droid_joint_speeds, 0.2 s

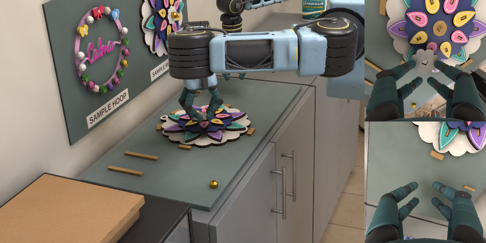R joints 81 51 -86 103 -96 88 -151, 476 -214 96, 0 0 -100, 93 38 0, 27, tips 18 -21 131, 19 21 131, -19 21 131, -19 -21 131. L joints 93 31 -102 102 -89 81 -66, 445 82 97, -1 1 -100, -73 -68 0, 34, tips 18 24 130, 19 -26 131, -19 -13 128, -19 12 128. Torso joints 675. Base. Camera -178 1299 747, 44 -78 -44, -89 -45 -9

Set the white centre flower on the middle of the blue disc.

[0.00, 0.01, 0.00, 0.01, 0.00, 0.00, 0.00, 0.76, 0.000, 0.000, 0.000, 0.000, 0.000, 0.000, 0.000, 0.000, 0.000, 0.000, 0.000, 0.000, -0.13, -0.61, 0.05, -0.69, 0.01, -0.01, -0.98, 0.83, 0.000, 0.000, 0.000, 0.000, 0.000, 0.000, 0.000, 0.000, 0.000, 0.000, 0.000, 0.000, 0.000, 0.000, 0.000, 0.00]
